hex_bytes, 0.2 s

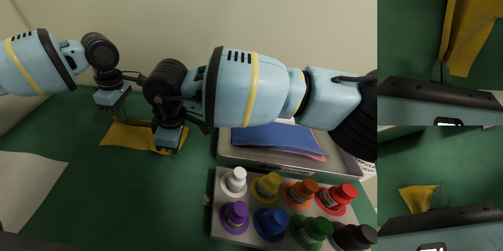R -38 375 246, 0 100 -1, -17 -1 -98, 0. L -210 374 366, -2 100 -7, -17 -7 -98, 2. Base. Head 10 48. Camera 397, 0 74 67, 100 0 0

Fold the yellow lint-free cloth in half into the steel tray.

8077E4760800800800FFF800800800800800800FFF800800800800800
